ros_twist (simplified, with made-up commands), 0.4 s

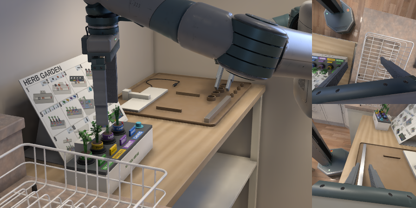R 317 -544 86, 26 68 -68, 93 -35 0, 36. L 623 398 332, 0 0 -100, 0 100 0, 128. Base. Camera 440 1409 697, 7 -94 -33, -100 -7 -2

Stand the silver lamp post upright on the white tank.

right_twist: {linear: {x: -0.021, y: -0.032, z: -0.034}, angular: {x: 0.06, y: -0.02, z: 0.00}}
right_gripper: {position: 0.036}
left_twist: {linear: {x: 0.001, y: -0.002, z: 0.000}, angular: {x: 0.00, y: 0.00, z: 0.00}}
left_gripper: {position: 0.128}
cmd_vel: {linear: {x: 0.000, y: 0.000}, angular: {z: 0.000}}
